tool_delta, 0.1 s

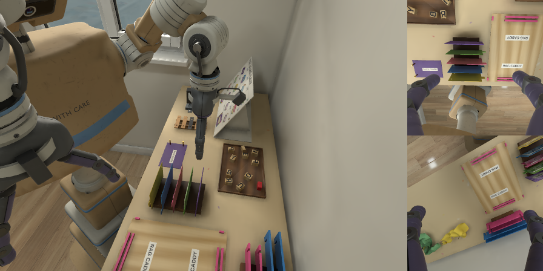R -179 281 146, 0 100 0, 61 0 79, 126, tips 0 -74 146, 0 74 147. L 8 365 388, -1 100 0, -9 0 -100, 96, tips 0 58 146, 0 -55 146. Base. Camera 737, 2 68 73, 100 -4 0

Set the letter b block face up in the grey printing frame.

R500500500500500500500 L509498532500501458483t500494500i500513500 B500500500
